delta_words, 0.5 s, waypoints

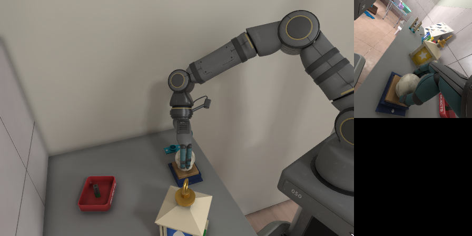R 22 516 534, 0 100 0, -2 0 -100, 50, tips 13 8 105, 18 71 106, 4 71 105. Base. Camera 580, 0 58 82, 100 1 0

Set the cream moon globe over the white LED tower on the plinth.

R down 1 near 1 cw 61 close 14t501522497i500488499m500490498 B500500500
